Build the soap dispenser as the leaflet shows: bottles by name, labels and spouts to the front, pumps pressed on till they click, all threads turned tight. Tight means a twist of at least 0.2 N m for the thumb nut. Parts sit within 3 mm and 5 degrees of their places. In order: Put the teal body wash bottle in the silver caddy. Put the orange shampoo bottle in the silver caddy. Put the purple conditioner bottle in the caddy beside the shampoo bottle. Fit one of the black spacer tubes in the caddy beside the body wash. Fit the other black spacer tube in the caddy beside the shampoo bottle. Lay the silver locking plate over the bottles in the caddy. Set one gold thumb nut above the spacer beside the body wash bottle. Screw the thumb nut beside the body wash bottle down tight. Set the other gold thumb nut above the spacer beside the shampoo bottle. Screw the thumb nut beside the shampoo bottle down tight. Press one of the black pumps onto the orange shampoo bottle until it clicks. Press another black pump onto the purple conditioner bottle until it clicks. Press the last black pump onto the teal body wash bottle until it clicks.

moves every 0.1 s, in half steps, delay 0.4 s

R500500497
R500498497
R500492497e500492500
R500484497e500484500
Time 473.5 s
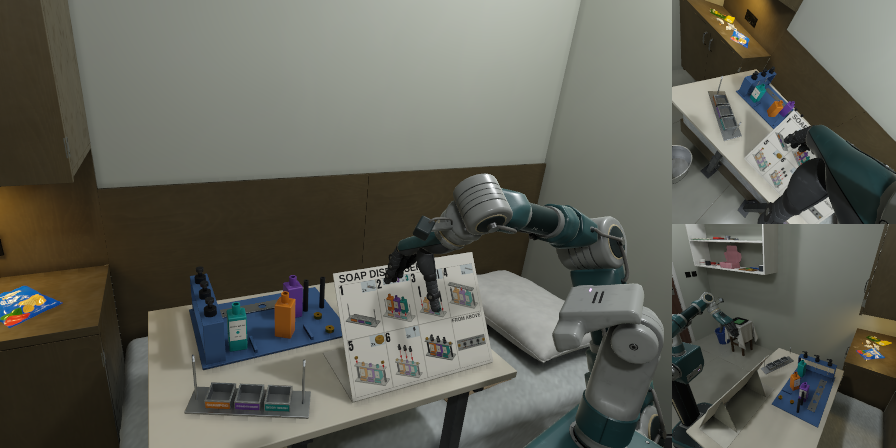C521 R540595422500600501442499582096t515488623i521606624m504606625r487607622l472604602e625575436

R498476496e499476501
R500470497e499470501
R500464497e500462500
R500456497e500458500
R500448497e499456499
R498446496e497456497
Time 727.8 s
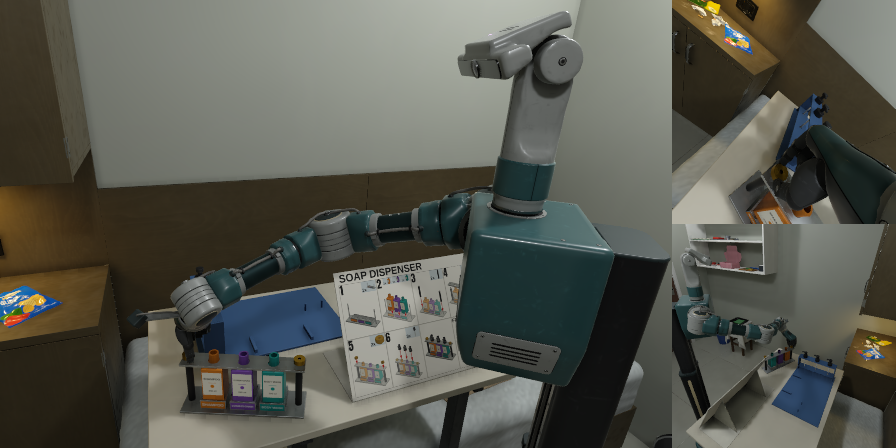C521 R426650443496600506461493592010t512529624i515562625m507545563r490543556l478542551e504589466

hold
hold
R501498496500506500500
R503496494500512500500t508524491i504475490
R503496494500518500500t509530488i506470487
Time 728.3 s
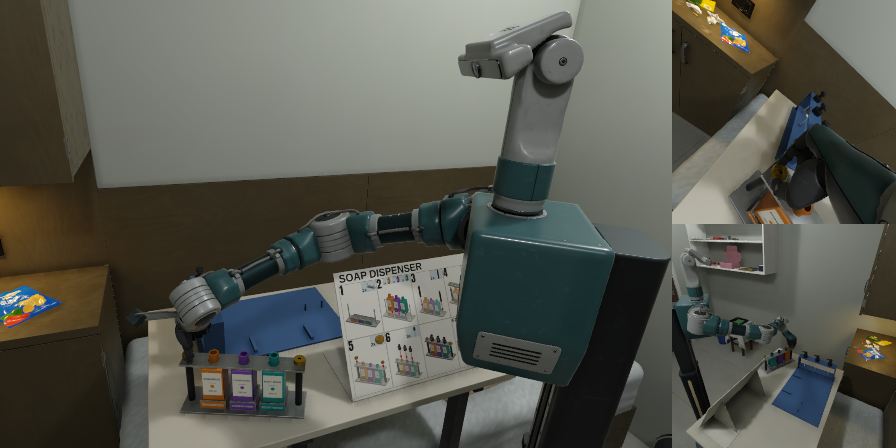C521 R426650443496600505460493592010t514529624i515562625m507545563r490543556l478542551e504589467

R501498493500518500500t509531488i503468485
R498498493501518501500i499467483
R501498496500518500500t510530487i504468485
R504498496500518500500
R504498496500518500500t513531487
R504498496500512500500
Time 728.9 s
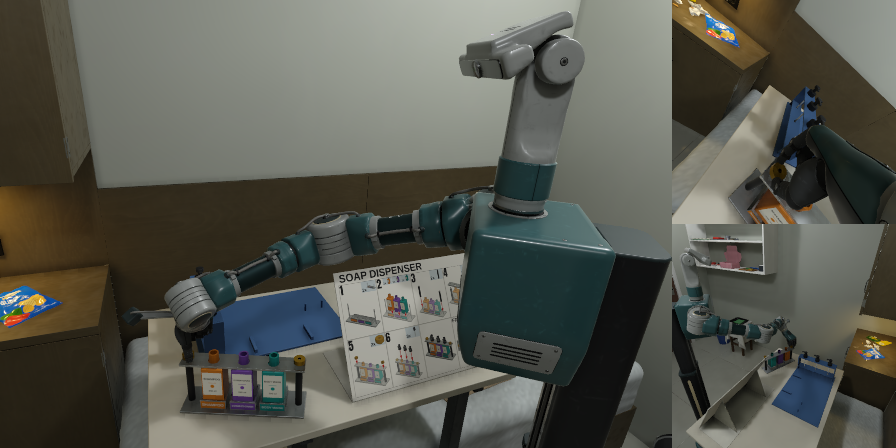C521 R426650443497600506471493596009t513530624i517562626m507545563r490543556l478542551e502589462

R504498496500506500500
hold
hold
R503498494500508500500
R503498494500514500500
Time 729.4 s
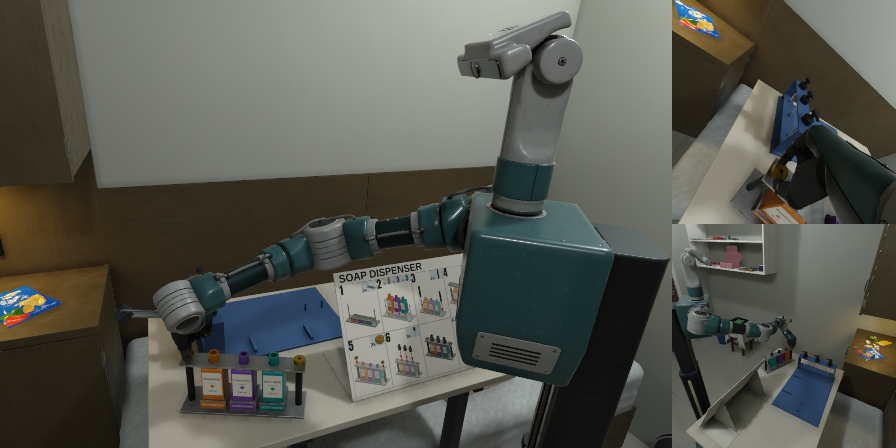C521 R426650443497600506483494598008t513530624i516562626m507545563r490543556l478542551e501590459

R503498494500514500500
R504498496500512500500t514531487i506469486
R504498496500510500500
hold
hold
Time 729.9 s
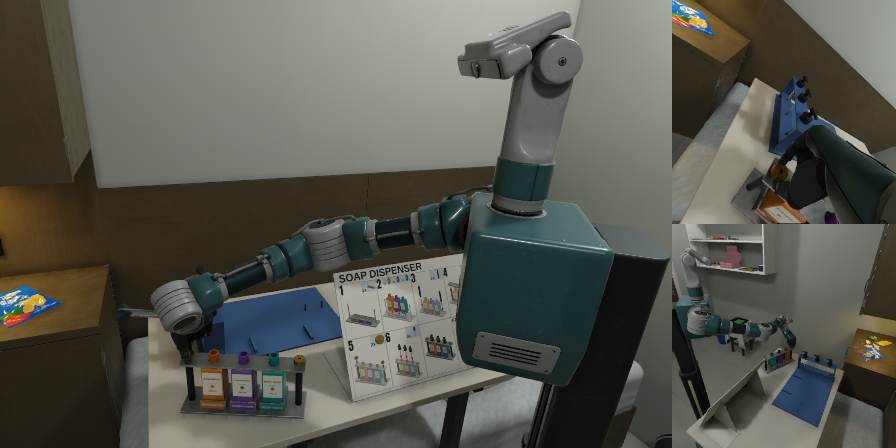C521 R426650443498600506489494599008t513530624i516562626m507545563r490543556l478542551e501590456

R503498497500500500500
hold
hold
hold
R503498497500500500500
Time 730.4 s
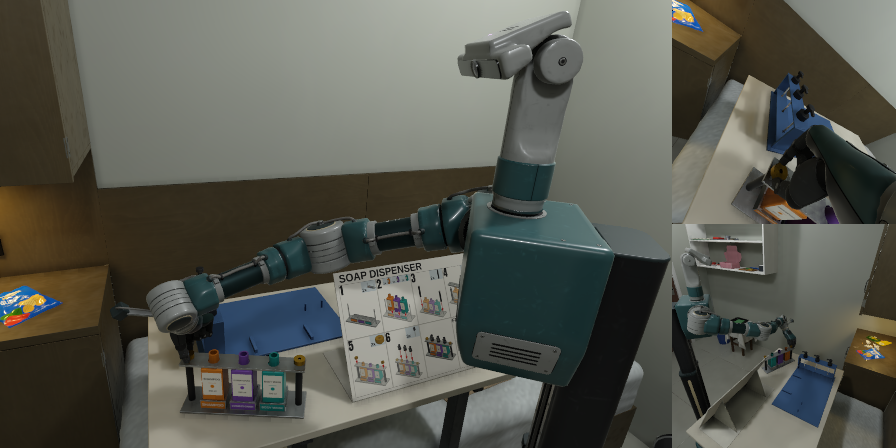C521 R426650443498600506493494600009t514530624i515562626m507545563r490543556l478542551e501590455

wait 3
Rt512530488i506471487
Rt506515496i502485496
R501498496501504501500t500499500i500500501
R501496496i500501500
Rt501498500i500501499
R503498497t501498500i500501499
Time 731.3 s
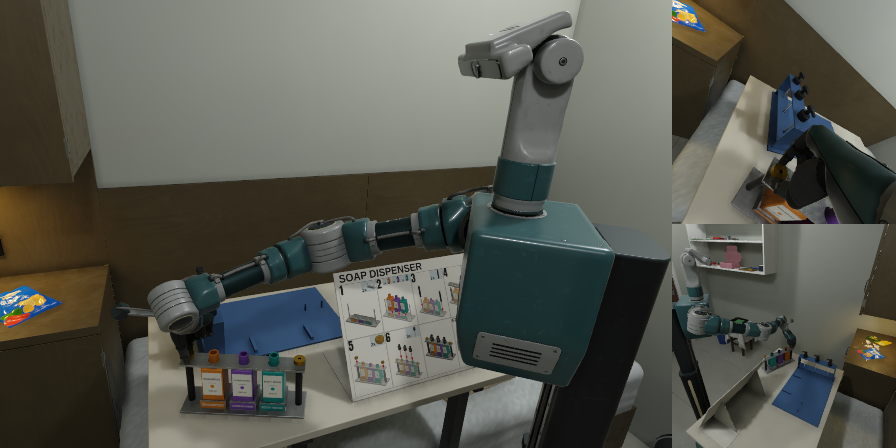C521 R426650443498600506492494599009t514530624i515563626m507545563r490543556l478542551e501590456

Rt501497500i500502499
Rt501493500i500508499m500500502r500500503l500499501
Rt500495500i500508499m500498507r500498506l501498505
Ri500504500m500499509r500499504l500499504
Rm500499507r500498505l500499503
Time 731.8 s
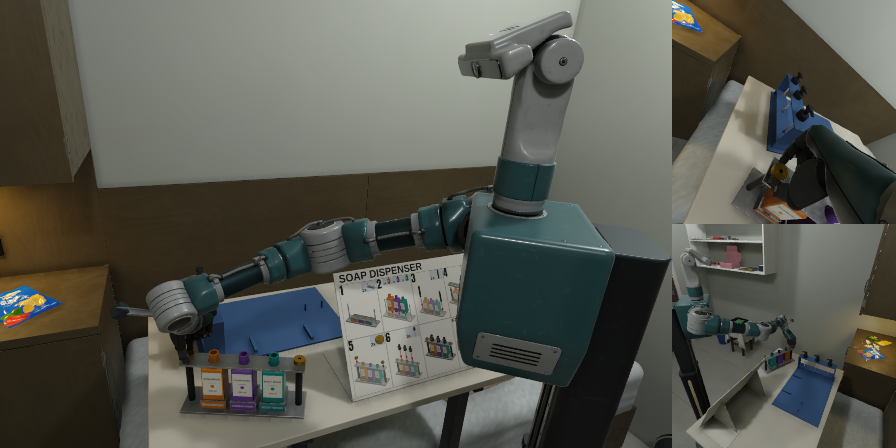C521 R426650443498600506493493600014t515527624i515567626m507545563r490543556l478542551e501590455

Rm499500505l500500502
Rr500498503
R503484497r500500502l501500502
R503464497r500500502
R501436499l501500502
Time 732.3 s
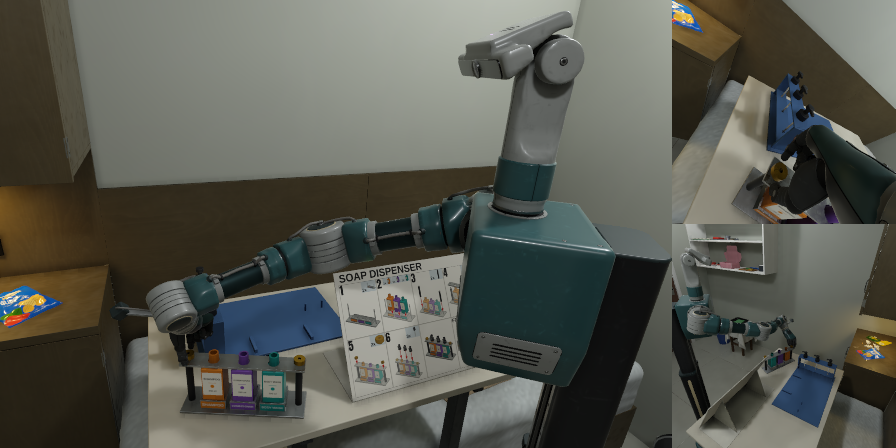C521 R426650443498600506493493600021t515522624i515573625m507543572r490541563l478540556e501590455

R503416500500498500500
R503414497l500500502
R503428497
R503454497e494472503
R501478499
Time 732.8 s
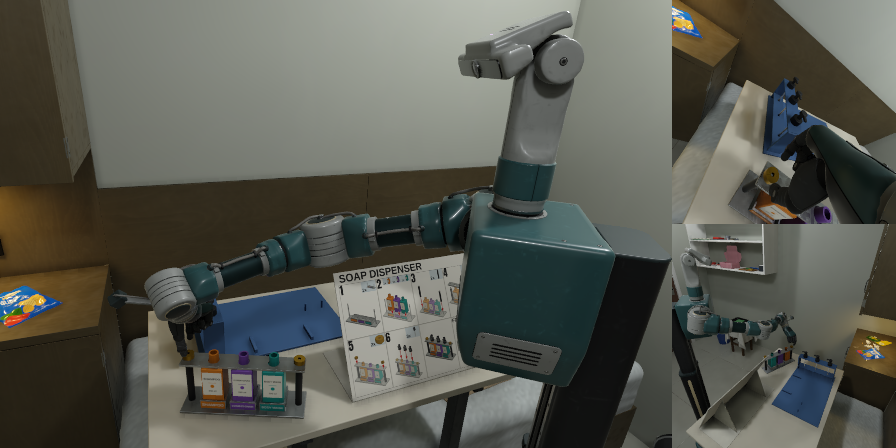C521 R426638443497600506493493600021t515522624i515573625m506543574r490540566l479540558e500585458

hold
hold
B500500502
B500500512
B500500529
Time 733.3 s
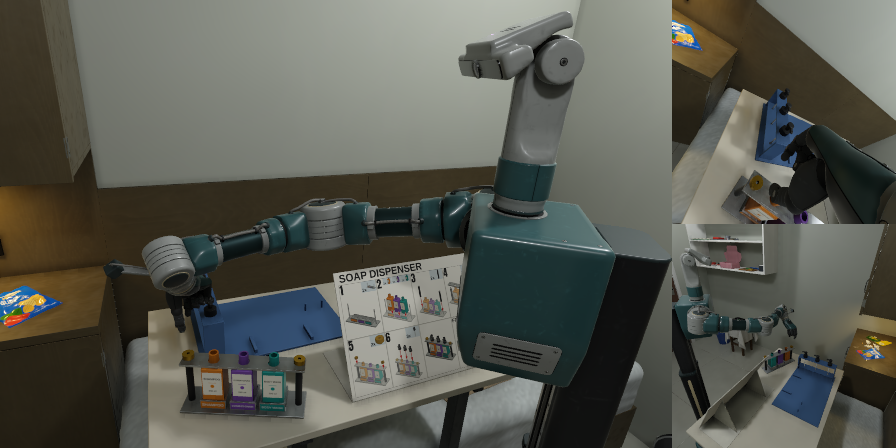C521 R426628443497600506492494600021t515522624i515573625m506543574r490540566l478539560e499580460

B500500548
B500500560
B500500564
B500500559
B500500546
B500500528
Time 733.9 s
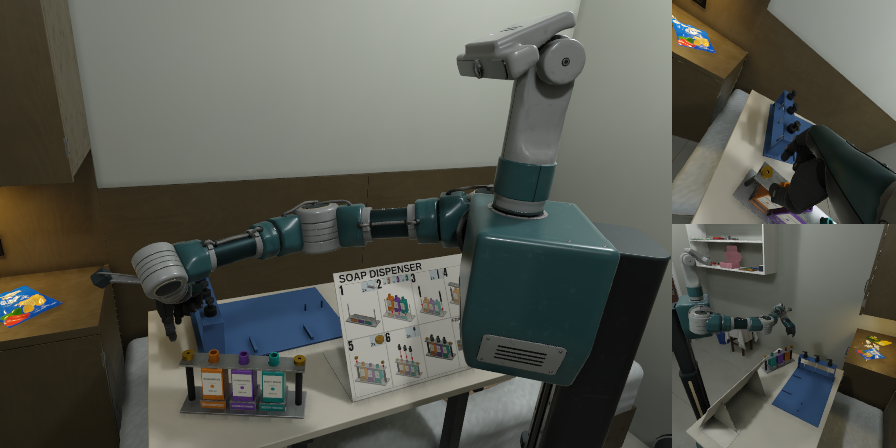C521 R422628428497600506483494598021t515522624i515573625m506543574r490540566l478539560e492580450

hold
hold
hold
hold
hold
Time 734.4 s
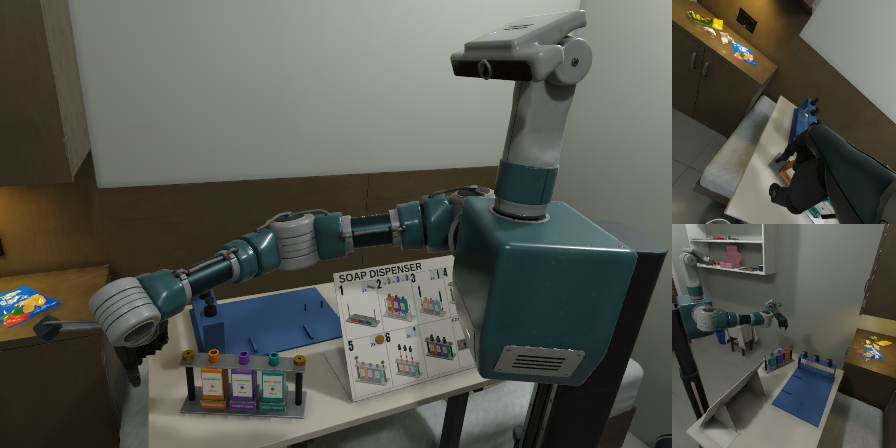C521 R418628401496600506467493594021t515522624i515573625m506543574r490540566l478539560e485580437

hold
Rt500499500i500501500m500501501
Rt500493502i501508502m500501508
Rt500481502i501520501m499511531
Rt500473500i504526499m498538547
Rt501474498i507523498m500553541
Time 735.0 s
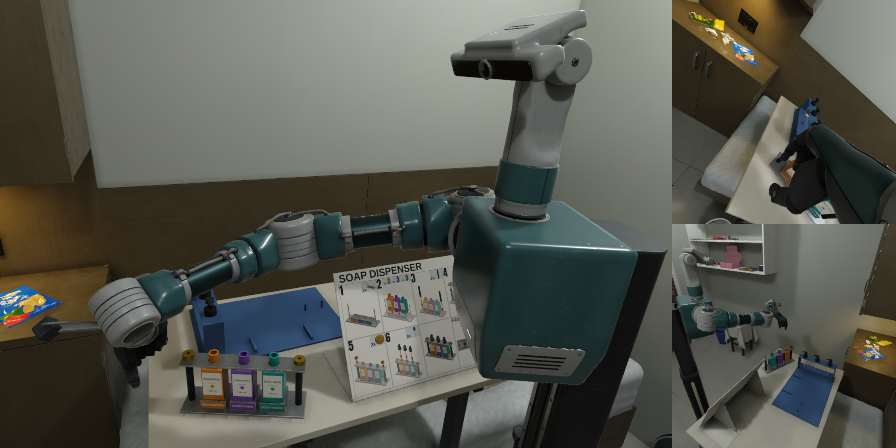C521 R418628402496600505468494594022t515522624i515573625m506543574r490540566l478539560e485580437

Rm501549520
Rt500492498i504506499m502529503
Rm501513499
hold
hold
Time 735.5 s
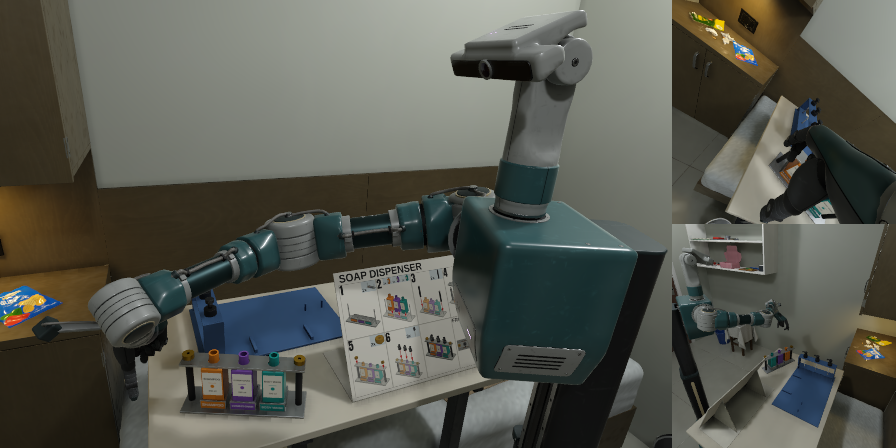C521 R418628402496600505468494594093t515491623i522604625m505593626r490540566l478539560e485580437

R500488520500496500500t500510502i500495501m500495500
R500480544500492500500t500512502i500490501m500489500
R496484576500490500500t500512501i500488501m500488500
R495500598499486499500t500511500i501488500m500488500
R493508609499484499500t500509500i501489500m500488500e522500599
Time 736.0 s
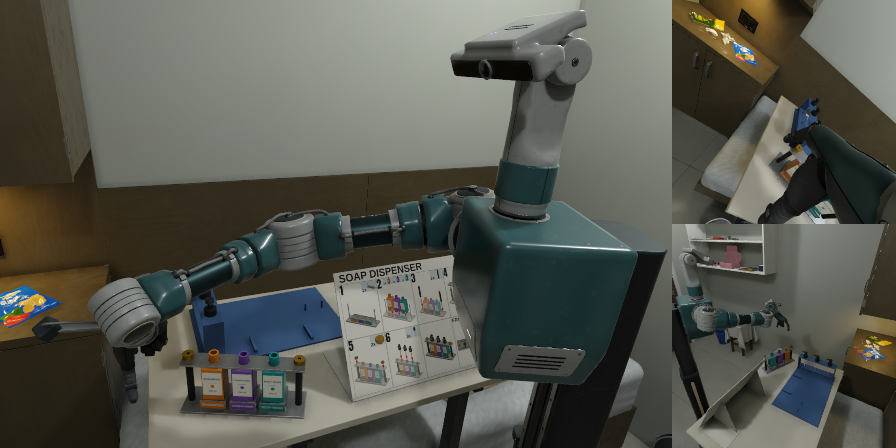C521 R418628403496600505467493594096t515490624i523604625m506605625r490540566l478539560e485580438

R494508610499484499500i500495500m500494500e528492598
R494504608499482499500t500508500i499497500m500496500r500500499l501500499
R492504606499482499500t500500499i500499500m500498500r500500501l501500500
R493506609500482500500t500502500i500496500m500496500
R493506609500480500500t500507499i500495499m500494499r500500499l500499500
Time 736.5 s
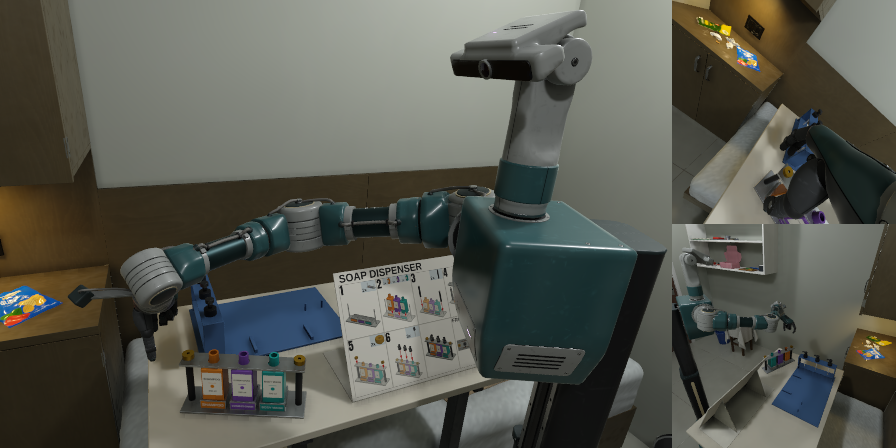C521 R416627427496600504456494589064t515507625i524586626m506586625r490540566l478539560e489579461

R493506609499480499500t501521498i499490499m500489498r500500497l500500497e541490570
R494504608499480499500t500502500i500499500m500499500r501500500l500499500
R493504609500482500500t500494501m500504501r500500501l500500501
R494506608500482500500
R494506608499480499500i500502500
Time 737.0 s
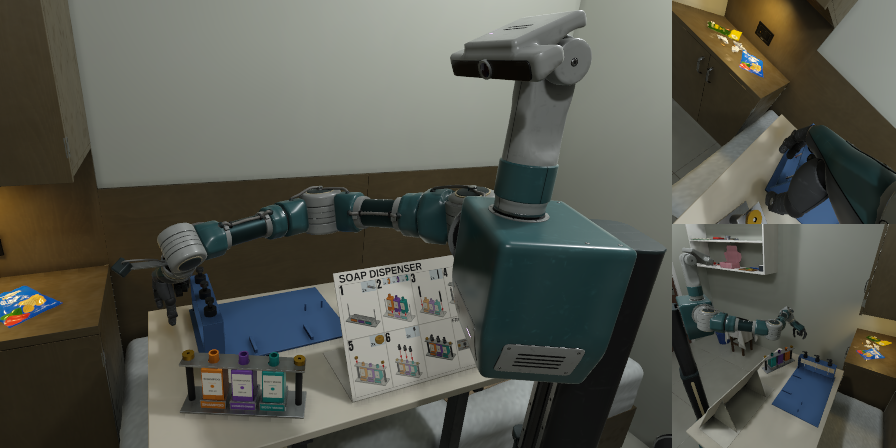C521 R414629456497600503441496580047t515518624i523580625m506579625r490540565l479539559e499577482

R493506609499480499500e536492537
R493506609500482500500
R491504608500482500500
R492504606500482500500
R493504609500484500500
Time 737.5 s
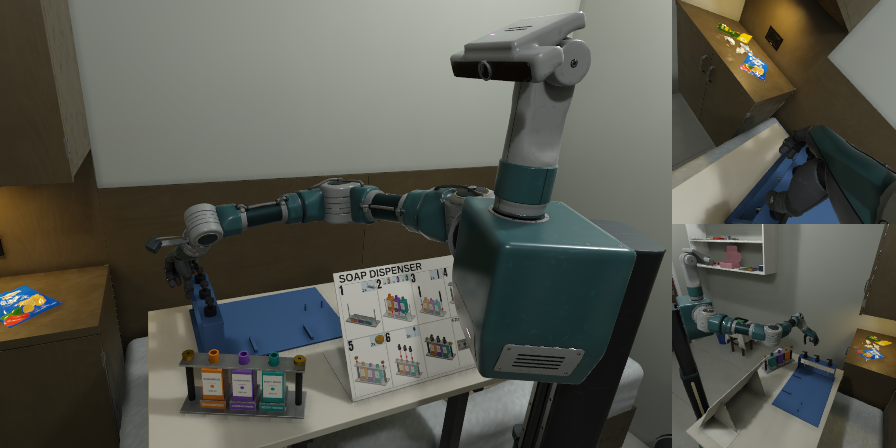C521 R412631484498600502428498569055t515512625i523582625m506582625r490540566l479539560e510576495

R494506608500484500500
R495508603500486500500
R496522576500488500500
R498536545501492501500
R500528514501496501500
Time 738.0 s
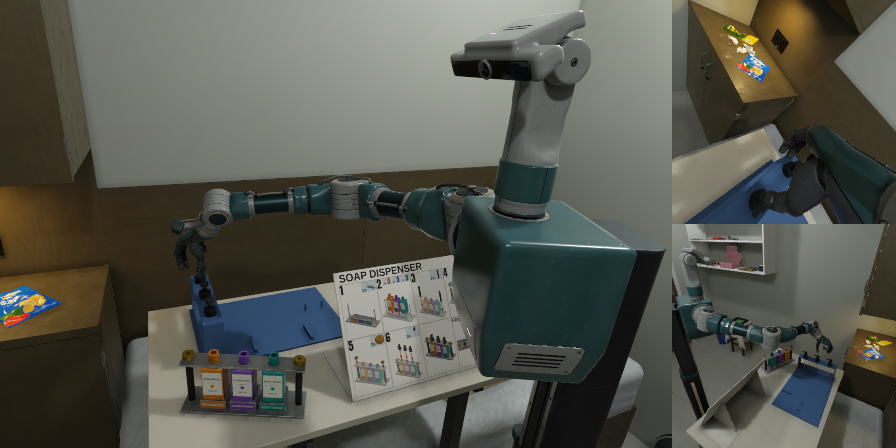C521 R409632513499600501418499557056t515512625i523582625m506582625r490540566l479539560e514577498

R504510501
R504498496
hold
hold
hold
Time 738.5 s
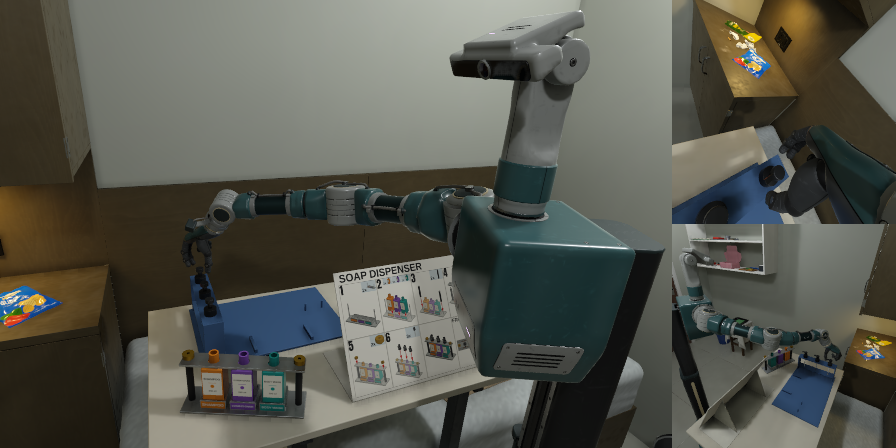C521 R408638524499600501415498552056t515512625i523582625m506582625r490540566l479539560e511579496

hold
hold
R504496496
hold
R504496496
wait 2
R503514497t500503500i500497500m500497500
R504532498t500509500i500492500m500491500
R506544497t500512500i500488500m500488500
R504538498500500500500t500511499i500488500m500488500
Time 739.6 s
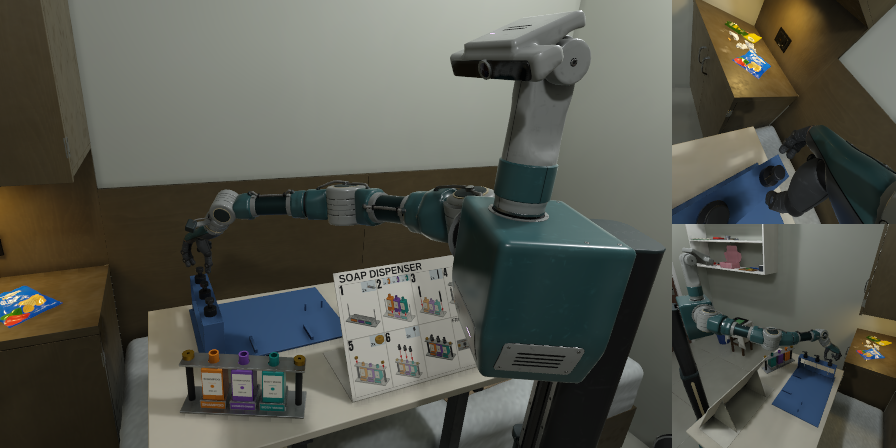C521 R408638524499600501415498552056t515512625i523582625m506582625r490540566l479539560e512579496

R504522496t500512499i500488500m500487500
R504508496t500504499i500499500m500498499
Rt501514496i499495498m500494497r500500498l500500498
Rt503527490i499490496m500489494r500500497l501500497
Rt503532487i498484495m500484493
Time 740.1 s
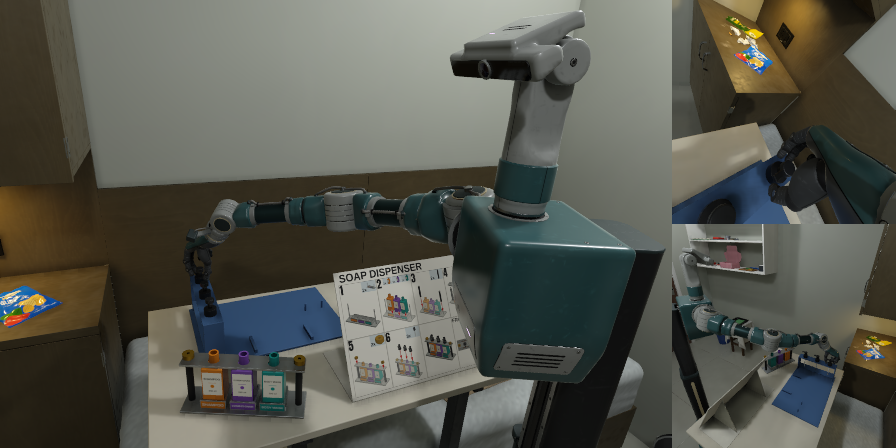C521 R408646525499600501415499552030t515524625i523569625m506569626r490540566l479539560e510583493

Rt503530488r500500497l501501497
Ri498483495m499483493r500500497
Rt502529488l501500498
Rr500500497l500500498
hold
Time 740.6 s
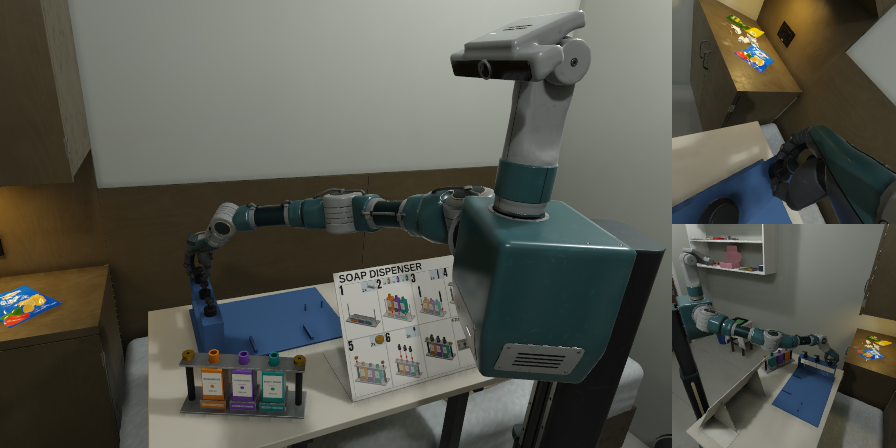C521 R408647525499600501415499552023t516530623i524567625m506567625r490540563l479539557e510584493

Rt503530488i497485495r500501497l500500498
hold
Rr500501498l500501498
R506496497
hold
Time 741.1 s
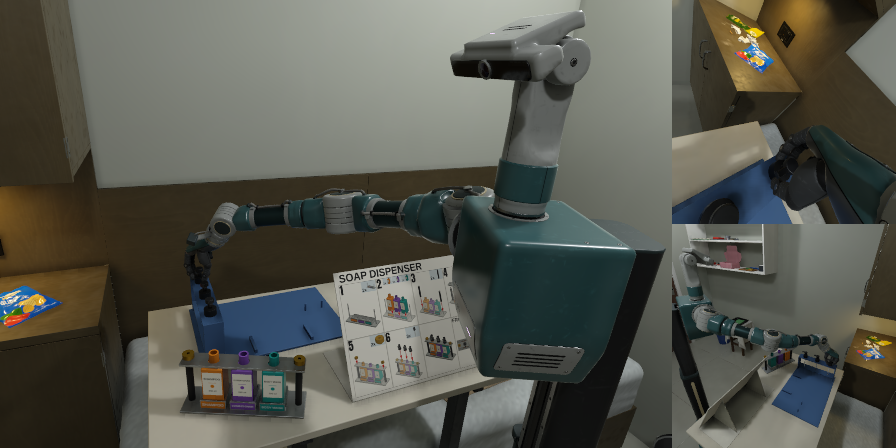C521 R408647525499600501415499552022t516529623i524566625m506566624r490540559l479540553e510584493

Rt502530487m500485494r500501499l500501499
hold
hold
R504480496t502530488r499502500e494488500
R504460496e499478507
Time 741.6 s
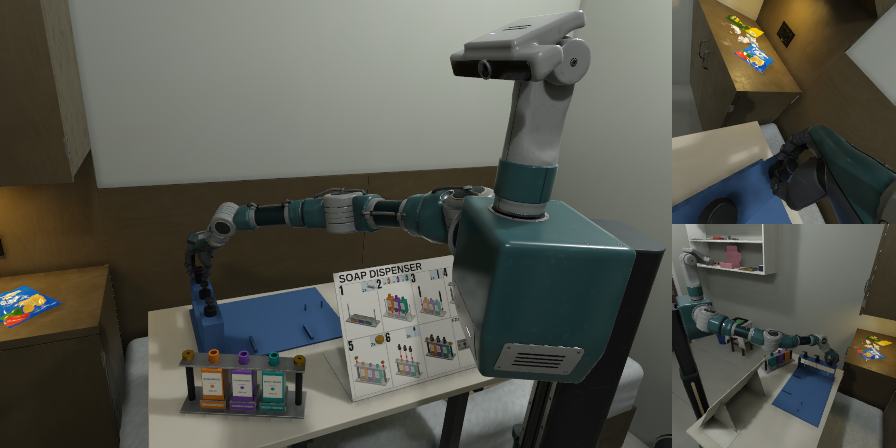C521 R408647525499600501415499552022t516529624i523566625m505566624r490541557l478541551e510584493

R503428497
R504408496
R503390497
R504390493
R502404466500504500500
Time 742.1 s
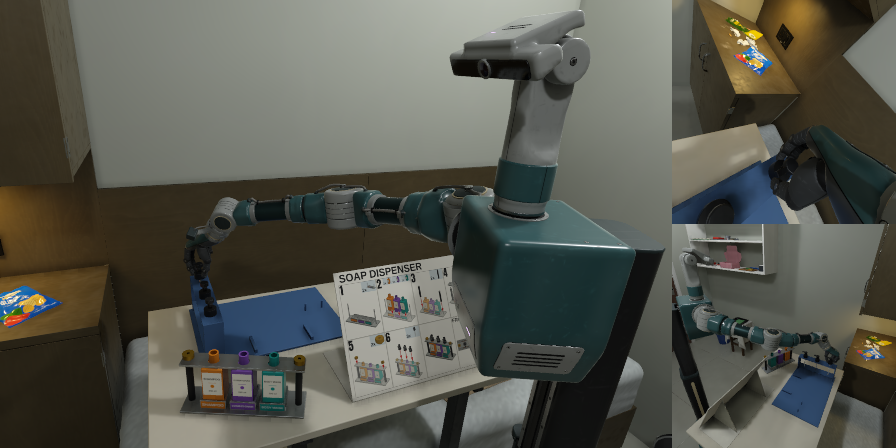C521 R408640525499600501415498552022t516529624i523566625m506566624r490543556l478542551e511579496

R500428436500508500500
R498458407501512499500e490478493
R498482390500514497500t501530488
R497496381499514499500
R502500383500514500500
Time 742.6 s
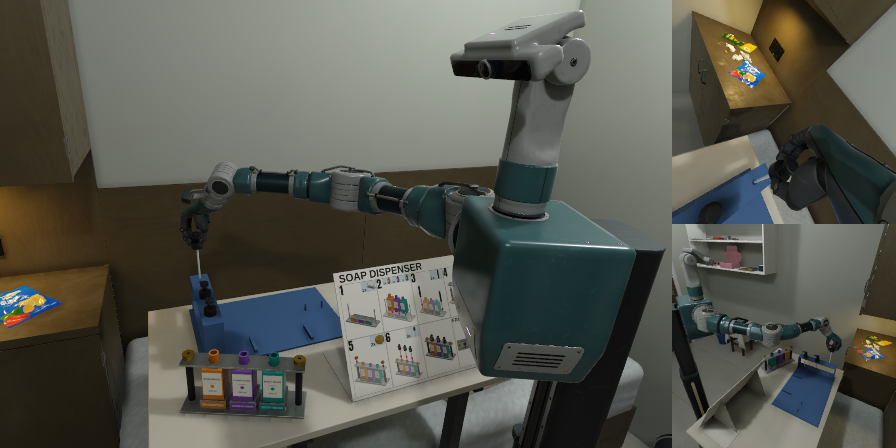C521 R408616519498600501416498555022t516529624i523566625m506566624r490544556l478542551e514570499

R509498384500514500500
R520496386500514500500e478496479
R531496389499516499500
R543496392499516499500
R554498397499514499500
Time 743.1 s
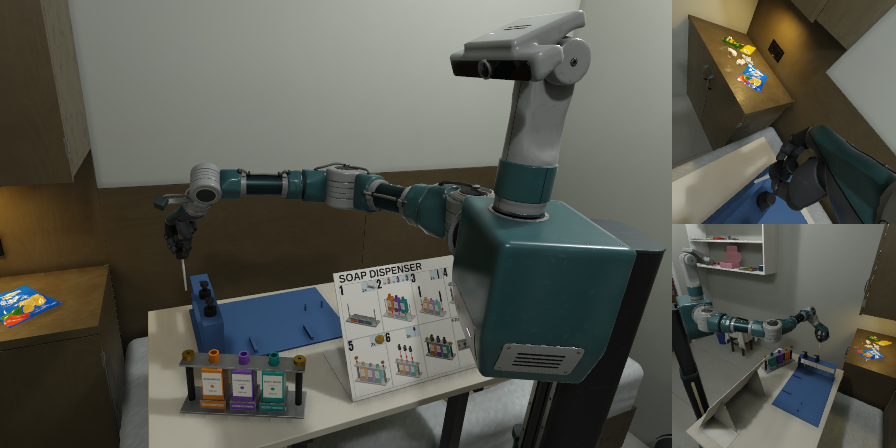C521 R408614490499600501424498565022t515529623i523566625m506566625r490544556l478542551e509569495

R564498404501514499500
R574498411501514499500e491498492
R580498413499514499500
R584498417499514499500
R582500420500514497500
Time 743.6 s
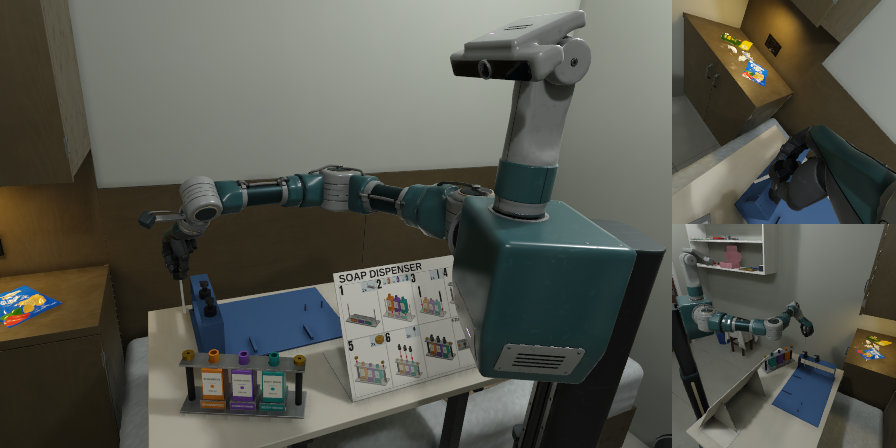C521 R419613464499600501433499574022t515529623i523566625m506566625r490544556l478542551e506569492

R565514438500510497500
R544526457500506497500
R524522478
R508508491499502499500
R503500497
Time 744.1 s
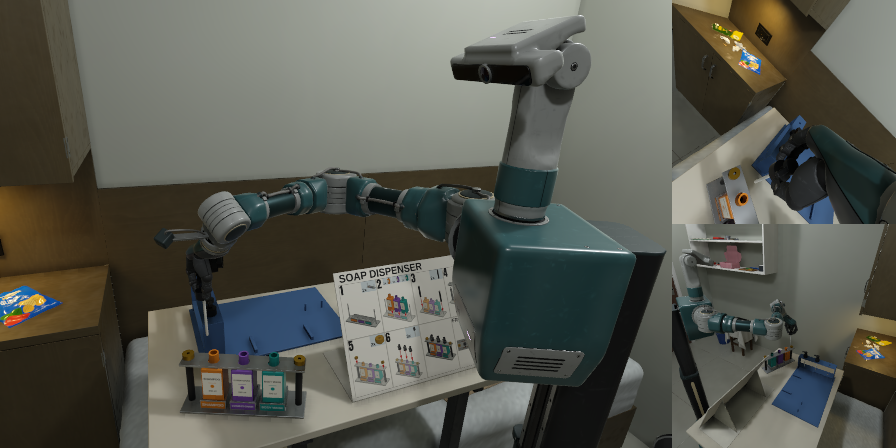C521 R438614444499600501442498582022t515529623i523566625m506566625r490544556l478542551e504571489

hold
hold
hold
hold
hold
R499500499
